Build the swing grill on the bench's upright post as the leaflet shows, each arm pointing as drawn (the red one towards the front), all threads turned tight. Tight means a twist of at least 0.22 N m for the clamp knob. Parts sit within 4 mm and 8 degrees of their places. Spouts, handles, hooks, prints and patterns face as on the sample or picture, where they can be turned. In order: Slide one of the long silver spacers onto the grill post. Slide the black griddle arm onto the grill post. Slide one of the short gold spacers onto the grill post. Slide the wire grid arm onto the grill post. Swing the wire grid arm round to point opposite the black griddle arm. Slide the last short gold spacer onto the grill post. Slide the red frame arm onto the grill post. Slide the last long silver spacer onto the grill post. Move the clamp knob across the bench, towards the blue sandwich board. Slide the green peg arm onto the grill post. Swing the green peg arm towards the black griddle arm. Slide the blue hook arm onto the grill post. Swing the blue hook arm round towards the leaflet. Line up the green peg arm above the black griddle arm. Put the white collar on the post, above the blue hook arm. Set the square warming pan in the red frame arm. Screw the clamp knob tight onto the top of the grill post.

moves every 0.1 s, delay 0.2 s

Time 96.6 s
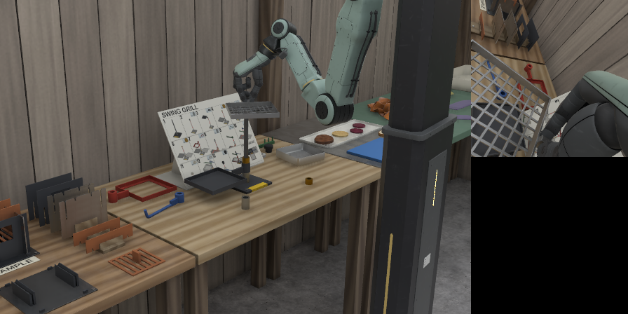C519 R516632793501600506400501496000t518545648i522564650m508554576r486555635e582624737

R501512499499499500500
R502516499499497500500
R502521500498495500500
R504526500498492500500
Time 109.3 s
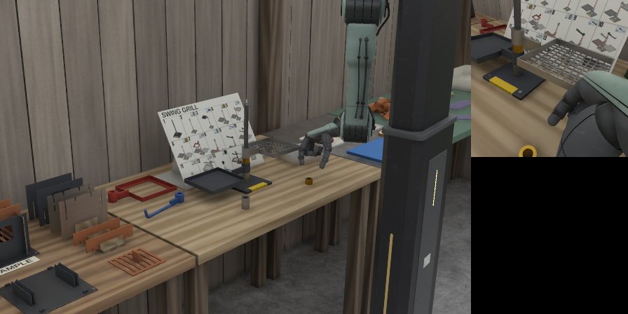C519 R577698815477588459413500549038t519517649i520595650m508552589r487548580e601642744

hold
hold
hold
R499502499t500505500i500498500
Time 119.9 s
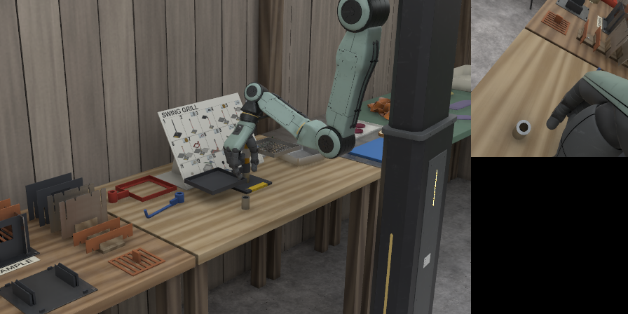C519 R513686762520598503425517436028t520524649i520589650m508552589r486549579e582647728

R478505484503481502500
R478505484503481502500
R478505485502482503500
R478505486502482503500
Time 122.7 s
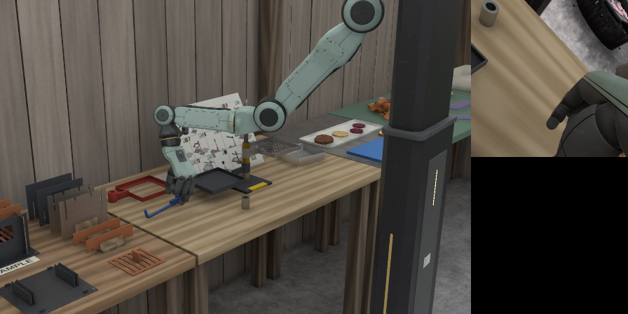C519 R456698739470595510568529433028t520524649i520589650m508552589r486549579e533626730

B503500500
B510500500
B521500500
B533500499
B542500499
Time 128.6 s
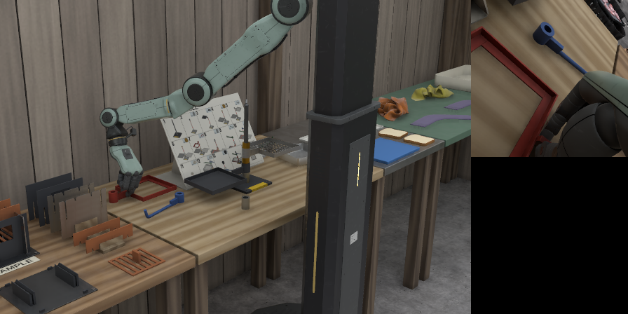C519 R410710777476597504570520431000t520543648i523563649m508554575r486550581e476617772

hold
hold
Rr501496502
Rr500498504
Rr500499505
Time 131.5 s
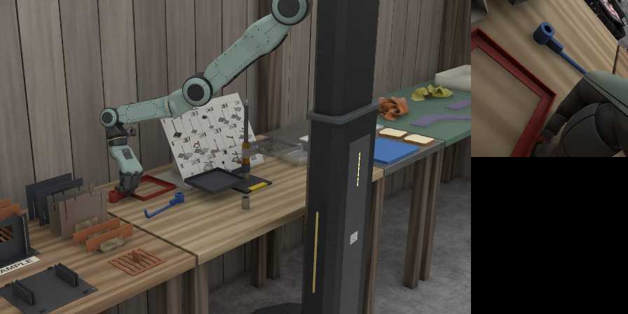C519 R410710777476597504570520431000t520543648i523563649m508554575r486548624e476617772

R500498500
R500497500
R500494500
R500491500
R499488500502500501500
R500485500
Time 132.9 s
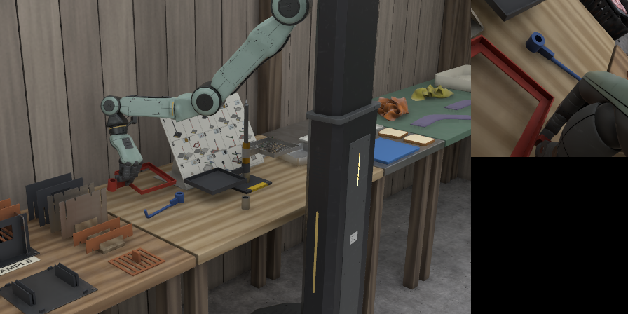C519 R410699777473596510568526432000t520544648i523564650m508554575r486549627e483624769

hold
hold
R497495500501498499500
R492491500501495499500
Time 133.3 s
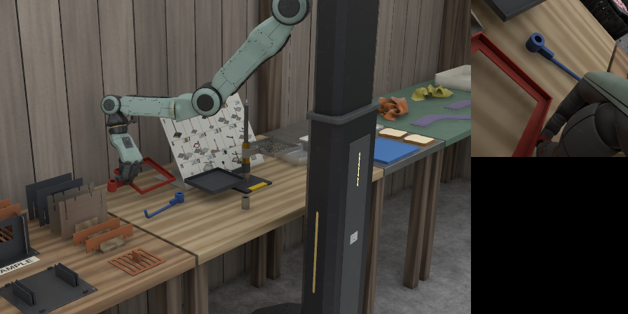C519 R409699777472596510568527432000t519545648i522565650m508554575r485552630e484625769

R485486499501491500500r500502504
R480483499501488500500r500501504
R476480500502487500500
R476480500501487500500r500503505
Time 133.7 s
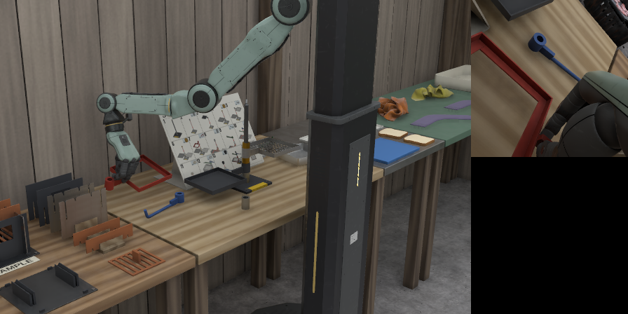C519 R406696777472596508573527438000t519545648i522565650m508554575r485551630e479621769

R483484500501491500500r500506506
R490489500501494500500r500509507
hold
R499496500
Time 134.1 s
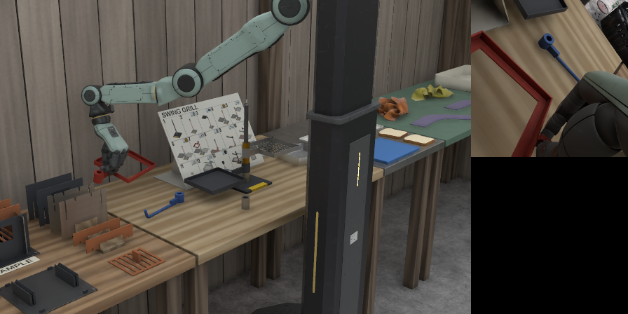C519 R396689777470595504583528452000t519545648i523565650m508554575r486550633e468608769

hold
hold
R501498500
B496500500
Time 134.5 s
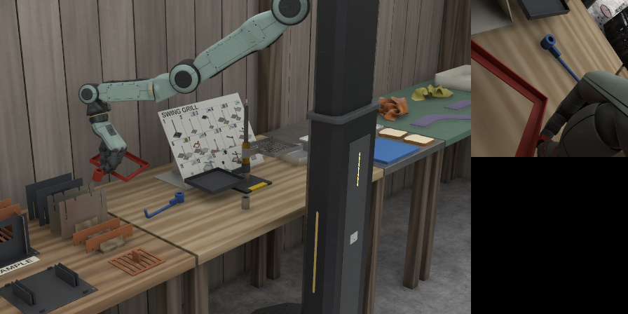C519 R394688777470595503584528454000t518545647i522565650m508554575r486555636e466606769

B488500500
B480500500
B472500500
B465500500
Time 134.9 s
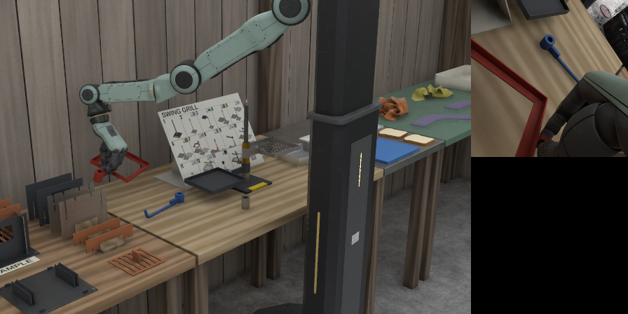C519 R396689776470595502584528454000t518545647i522565650m508554575r486555637e468606768

B458500500
B452500500
B447500500
B444500501
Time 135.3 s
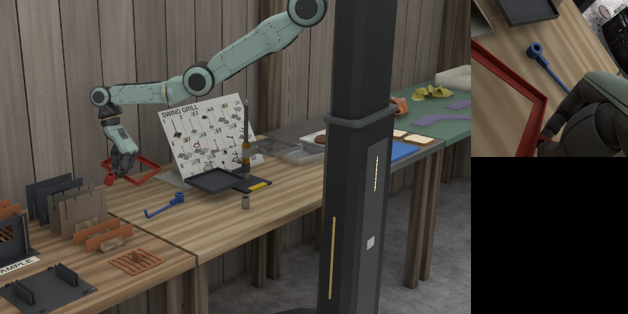C519 R410688764470595503584528454000t518545647i522565650m508554575r486555637e484606755

B441500501
B439500500
B439500500
B440500500
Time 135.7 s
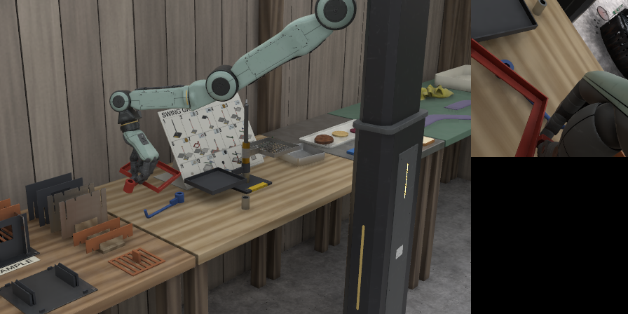C519 R430688748470595503584528454000t518545647i522565650m508554575r486555637e504606738

B442500501
B444500501
B448500500
B453500500
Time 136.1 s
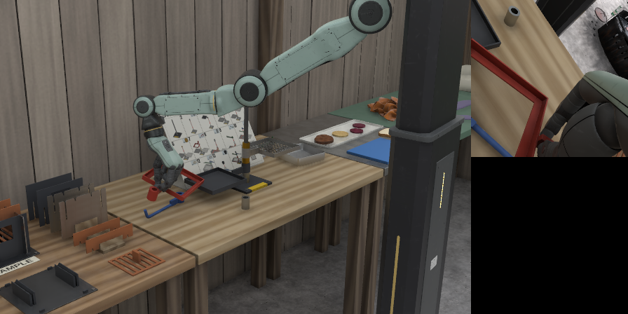C519 R448688733470595503584528454000t518545647i522565650m508554575r486555637e520606725

B459500500
B465500500
B473500500
B481500500
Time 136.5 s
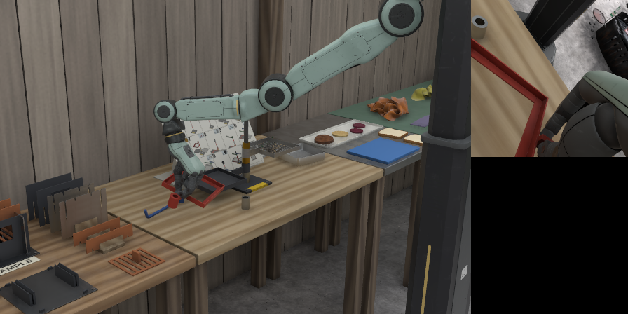C519 R465688719470595503584528454000t518545647i522565650m508554575r486555636e536606712

B489500500
hold
hold
hold
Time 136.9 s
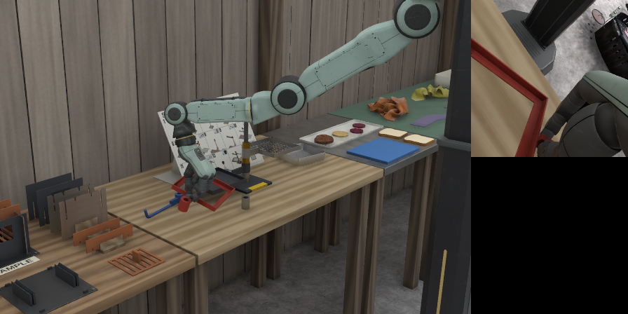C519 R472688713469595503584528454000t518545647i522565650m508554575r486555637e544606706

hold
hold
R502495501501502500500
R502493503501504499500
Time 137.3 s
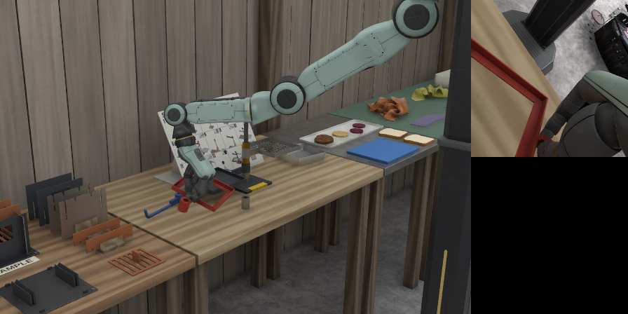C519 R472688714470595503584528454000t518545647i522565650m508554575r486555637e543606706

R503491507500508499500
R503487510500512499500
R504485512500515499500
R503482513500517499500
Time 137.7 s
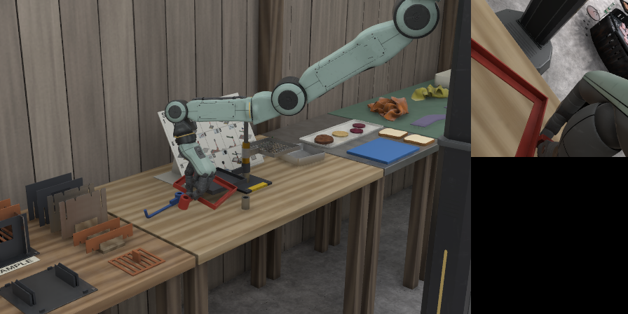C519 R473686716471596505580527446000t518545647i522565650m508554575r486555637e546608708

R504482514500518499500
R503482514500518499500
R503483515500518498500
R502482514499517499500
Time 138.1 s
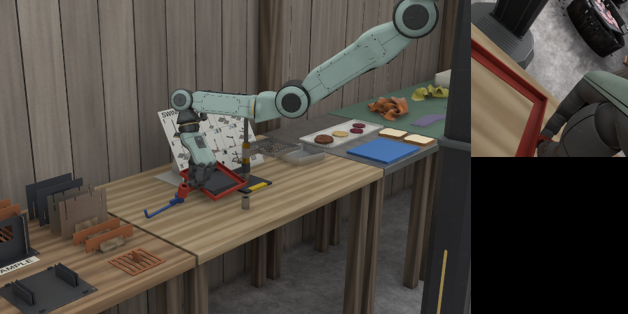C519 R474679722474596511563526427000t518545647i522565650m508554575r486555637e549611713

R503482515499517499500
R503482515500518499500
R503482515500518499500
R503482514499518499500
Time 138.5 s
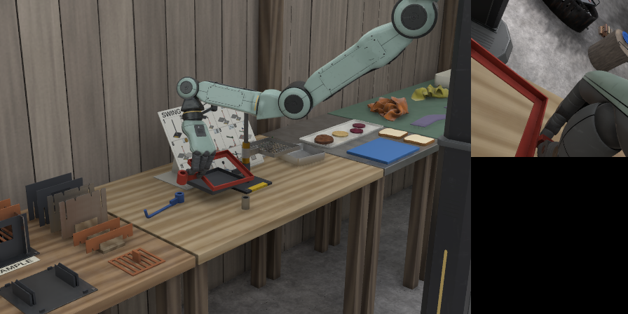C519 R475673728478596515544524414000t518545647i522565650m508554575r486555637e551612716

R503482514499518499500
R504483514499517499500
R504482515499517499500
R504482515499518499500
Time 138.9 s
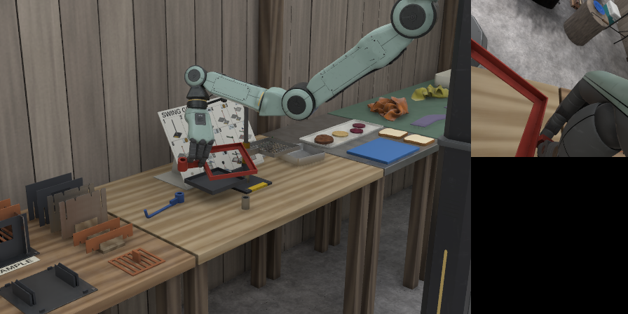C519 R477665735483597519518522404000t518545647i522565650m508554575r486555637e554614720

R503482515499518500500
R504483514499518500500
R504482514499518499500
R504483514499517499500
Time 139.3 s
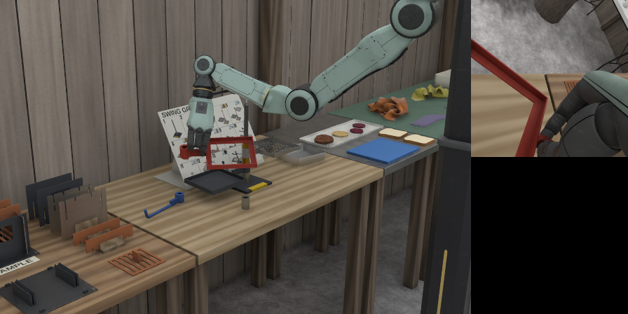C519 R478658742488597520492520402000t518545647i522565650m508554575r486555637e558616724

R504483515499517500500
R505483515499518500500
R505483515499518500500
R505483515500518500500
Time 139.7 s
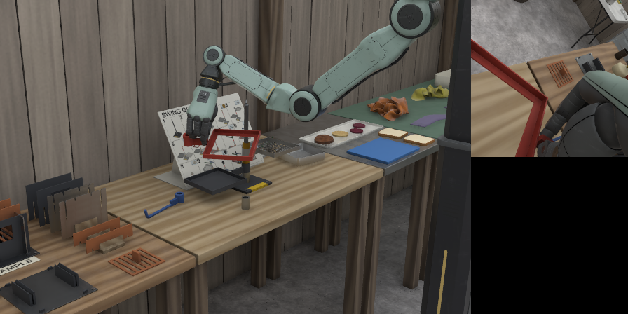C519 R480652748493598521465518408000t518545647i522565650m508554575r486555637e561618727

R505484514500518500500
R505484514499517500500
R505485514499517500500
R505484515499518500500
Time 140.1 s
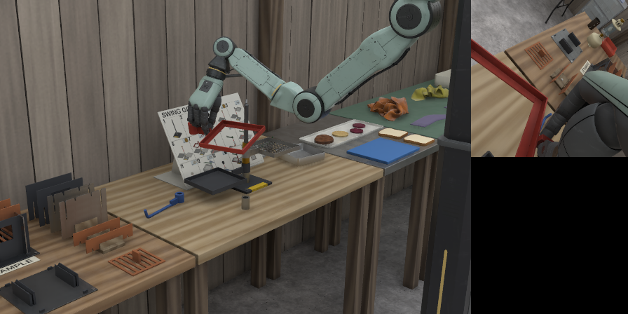C519 R483644756499598521438516423000t518545647i522565650m508554575r486555637e565620729

R506485515499518501500
R506485515499518501500
R506486515499517500500
R506486515499517500500
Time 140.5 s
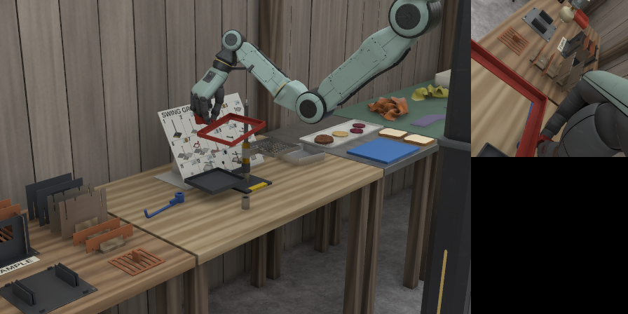C519 R485639763502598520419514443000t518545647i522565650m508554575r486555637e567621731

R506486514499518501500
R507487514499518501500
R507488515500518501500
R507488515500518501500
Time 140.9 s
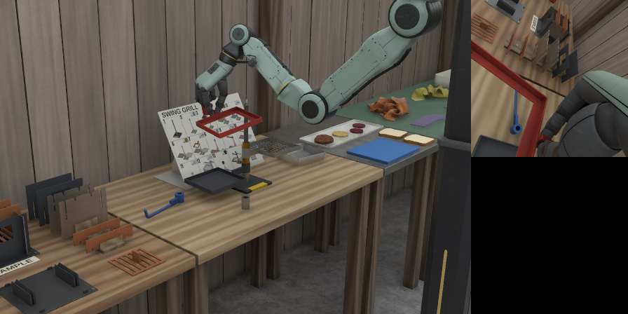C519 R488633769506598518406511467000t518545647i522565650m508554575r486555637e569621732

R507488514499517501500
R507489515499517501500
R507490515500518501500
R507490514500518501500
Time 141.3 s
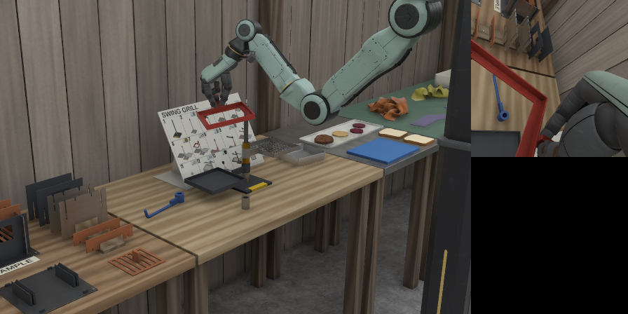C519 R491629776508598516401509494000t518545647i523565650m508554575r486556637e571622733

R507491514500518501500
R507491514500518501500
R507493515500517501500
R507493515500517501500
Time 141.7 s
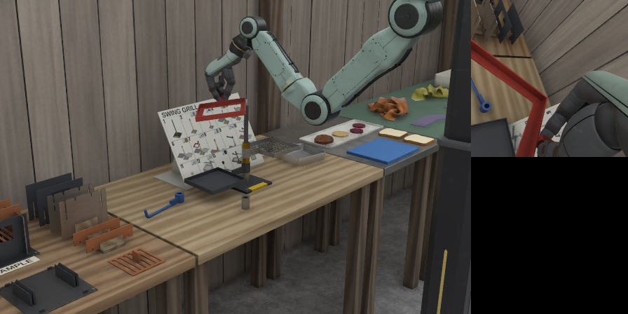C519 R494626782510598514402507519000t518545647i523565650m508554575r486556637e571622733

R508494514500518501500
R508494514500518501500
R508496514500518501500
R507496515500518502500
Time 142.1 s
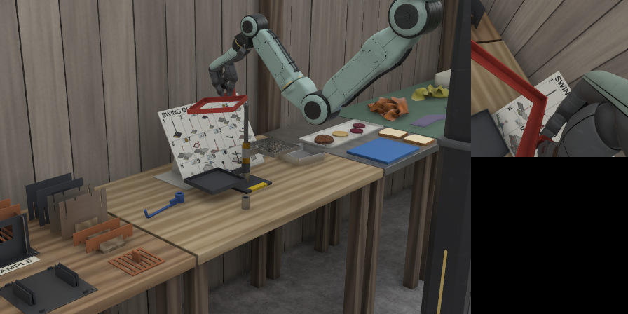C519 R498624789512599512411506545000t518545647i523565650m508554575r486556637e571622733

R507497515500517502500
R508498514501517501500
R507499512501516501500
R505499510500513501500
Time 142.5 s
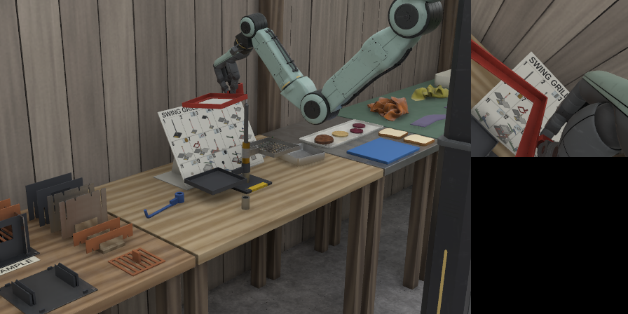C519 R501624795513599509427504568000t518545647i523565650m508554575r486556637e570622733

R504499507500509501500
R503499504500505501500
hold
hold
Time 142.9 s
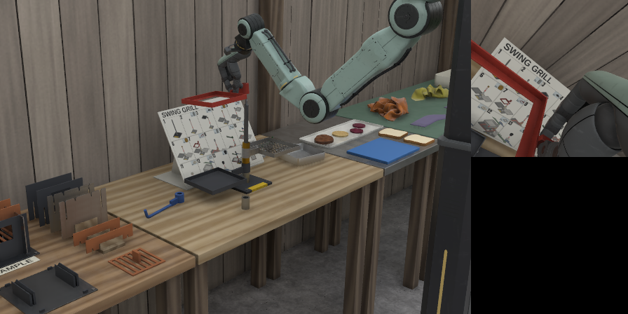C519 R504625800514599507443502582000t518545647i523565650m508554575r486556637e570621733

R500497499499500501500
hold
R501498500
R501499499499502502500
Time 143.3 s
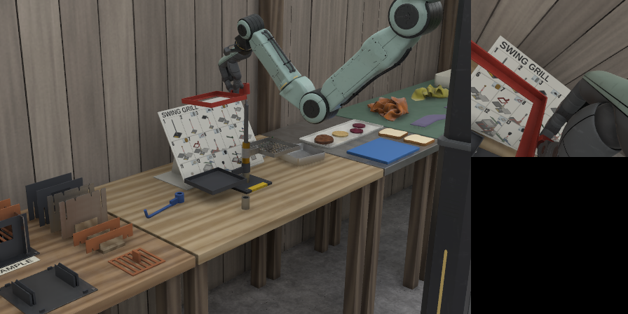C519 R504625800514599507443502582000t518545647i523565650m508554575r486556637e570621733

R501500498500503503500
R501503497502505504500
R501506497503506505500
R501508497503505505500
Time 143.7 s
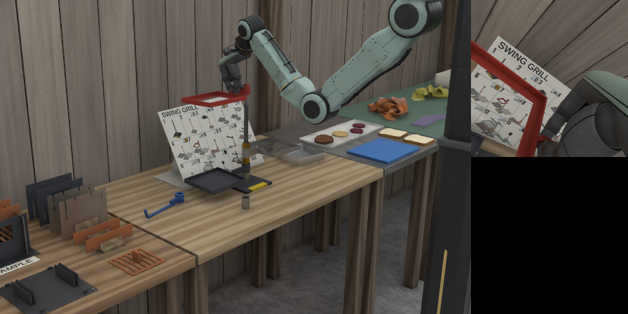C519 R504625800512599507445501584000t518545647i523565650m508554575r486556637e570622733

R502511497502504505500
R501512499
R501511500
R501510499499501501500
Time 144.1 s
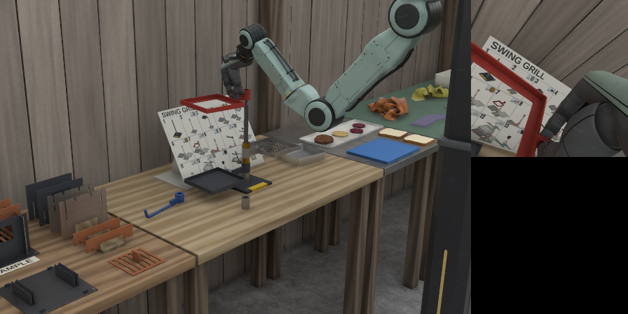C519 R504630799506599511452493588000t518545647i523565650m508554575r486556637e574627728

R501510499499500501500
R501508499499497501500r499499501
R502508498499495502500
R504508496500491502500
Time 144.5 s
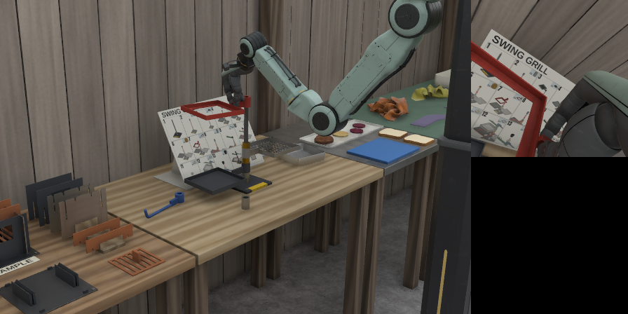C519 R504636799506599511453493588000t518545647i523565650m508554575r486556637e576629726

R505508495500487501500r499500502
R506507494499485501500r498502502
R508508493499483501500r498503503
R509509494499483501500
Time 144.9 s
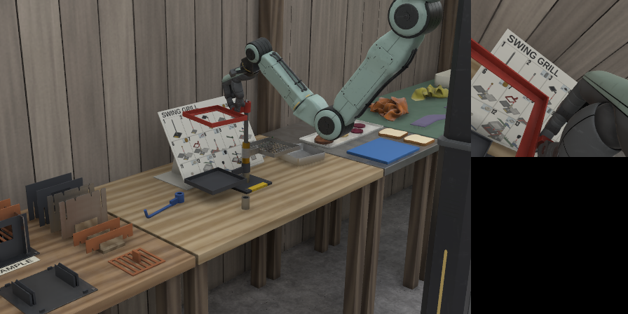C519 R505641798503599512439492579000t517545647i522564650m508554575r485554637e583633725

R510510495498483501500
R510509495498483502500
R510510496498483502500
R510510497498482501500
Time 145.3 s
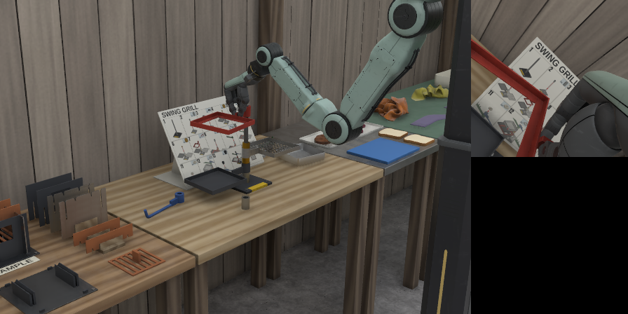C519 R508645795500599513420493560000t516545647i522564650m508554575r484554637e589636725

R511510497498482501500
R510509498498483501500
R510509499497483501500
R511509499497483501500
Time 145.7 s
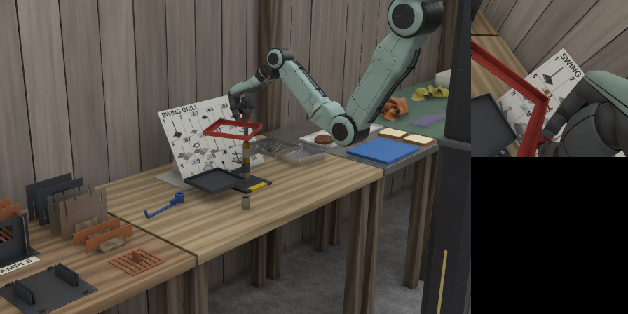C519 R511649794497599512408492538000t516545647i522564650m508554575r484554637e593637725

R511509500498483501500
R510510501498482501500
R510510501498482500500
R510509502498483500500
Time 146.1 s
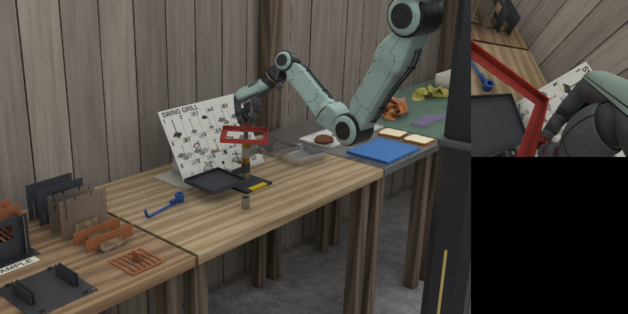C519 R515653793493599510401492512000t516545647i522564650m508554575r484553637e596637728

R510509502497483500500
R510509503498482500500
R509509504498482500500
R509510504498483499500
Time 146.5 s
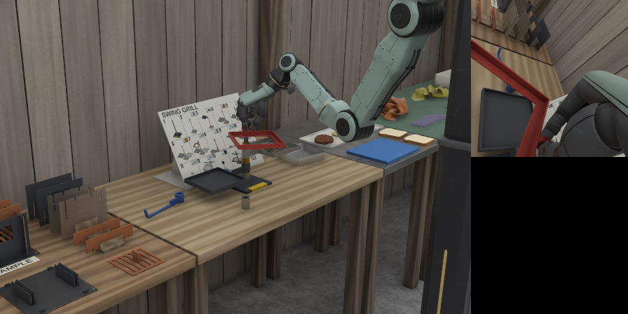C519 R519658793490599507402492482000t516545647i522564650m508554575r485553636e597635734

R509510504498483499500
R508509505498483500500
R507509505498483500500
R506509505499486499500
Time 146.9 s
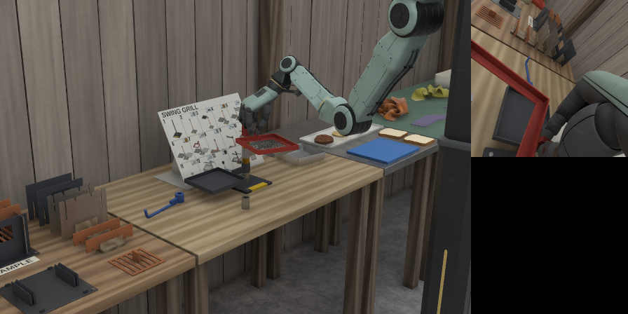C519 R522662795489599505409492459000t516545647i522564650m508554575r485553636e596632739

R505509504499489499500
R503509502499493500500
R502507501499496500500
R501504500
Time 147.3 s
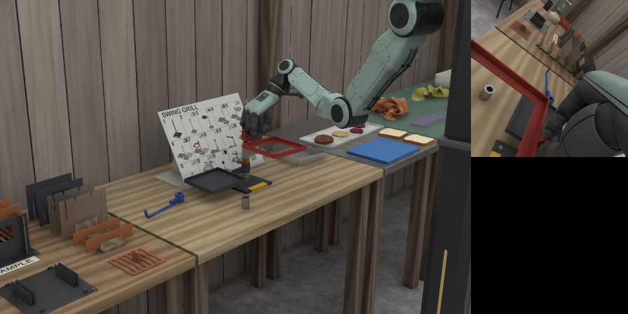C519 R524667796488599503420492440000t516545647i522564650m508554575r485553636e595628744

R500502500
hold
hold
R501502500499500499500
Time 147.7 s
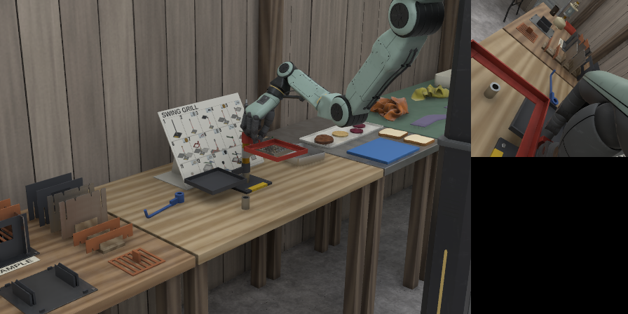C519 R525669797486599503423491437000t516545647i522564650m508554575r485553636e595628745

R501502501499499499500
R501501501498498499500
R501501501498498499500
R501501501498498499500
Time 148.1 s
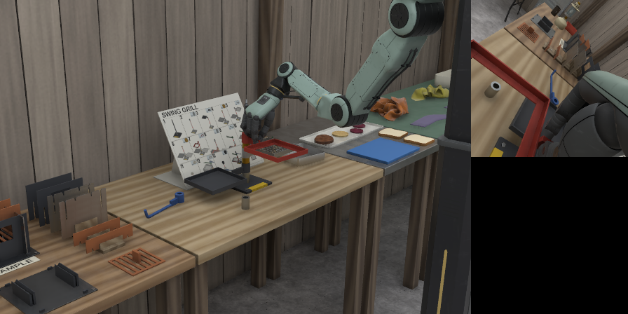C519 R525669797486599503424491436000t516545647i522564650m508554575r485553636e595628745

R501501501498498499500
hold
hold
R500502501499500497500t506527489i505472486r500502501
